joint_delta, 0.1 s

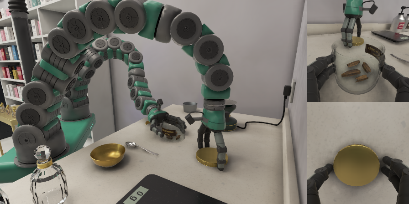R joints 3 12 13 18 -21 24 -103, 636 -405 16, 0 0 -100, -1 100 0, 101, tips 0 -61 146, 12 58 147, -12 56 147. L joints -28 12 24 33 116 14 -107, 548 -240 25, 36 -90 -25, -93 -37 0, 85, tips 0 50 145, 12 -52 146, -12 -51 147. Camera 411 -890 317, 10 96 -25, 99 -11 -3

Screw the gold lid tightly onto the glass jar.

R500500500500500499501493t500502500i500495500m500496500 L500500500500499500501485t500469496i500526498m500529498
